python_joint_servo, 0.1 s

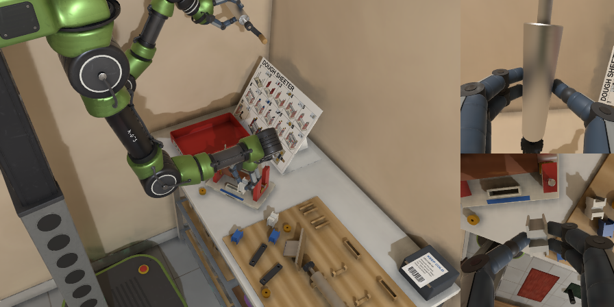R joints 6 8 82 38 -109 67, 482 -190 149, -1 4 -100, 41 -91 -4, 18, tips 0 -17 144, 12 18 146, -12 18 146. L joints -7 19 128 5 -108 -4, 658 122 590, 95 -25 -17, -17 4 -99, 29, tips 0 24 144, 12 -22 146, -12 -22 146. Torso joints 830. Base. Camera -94 -996 1223, 39 61 -69, 84 -55 0
right.servo_j([0.096, 0.138, 1.439, 0.668, -1.909, 1.166])
right.gripper.move(0.018)
right.move_thumb(0.000, -0.017, 0.144)
right.move_index(0.012, 0.018, 0.146)
right.move_middle(-0.012, 0.018, 0.146)
left.servo_j([-0.122, 0.337, 2.238, 0.092, -1.877, -0.078])
left.gripper.move(0.029)
left.move_thumb(0.000, 0.024, 0.144)
left.move_index(0.012, -0.022, 0.146)
left.move_middle(-0.012, -0.022, 0.146)
torso.move(0.830)
base.move(0.000, 0.000, 0.000)

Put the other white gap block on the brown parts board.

right.servo_j([0.223, 0.140, 1.333, 0.581, -1.895, 0.983])
right.gripper.move(0.003)
right.move_thumb(0.000, -0.005, 0.140)
right.move_index(0.012, 0.006, 0.142)
right.move_middle(-0.012, 0.008, 0.142)
left.servo_j([-0.123, 0.338, 2.240, 0.091, -1.878, -0.078])
left.gripper.move(0.014)
left.move_thumb(0.000, -0.006, 0.131)
left.move_index(0.012, 0.002, 0.137)
left.move_middle(-0.012, 0.003, 0.135)
